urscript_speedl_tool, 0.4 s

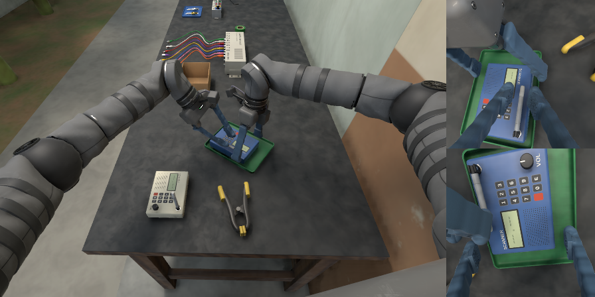R 81 576 498, -5 100 -7, 58 9 81, 124. L 11 537 492, 61 78 -14, -55 29 -78, 22. Camera 622, 0 77 64, 100 0 0

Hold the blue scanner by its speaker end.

speedl(in_tool([0.000, -0.001, 0.013, 0.00, 0.00, 0.00]), a=5) # right
rq_move(0) # right
speedl(in_tool([0.000, 0.000, 0.000, 0.00, 0.00, 0.00]), a=5) # left
rq_move(211) # left
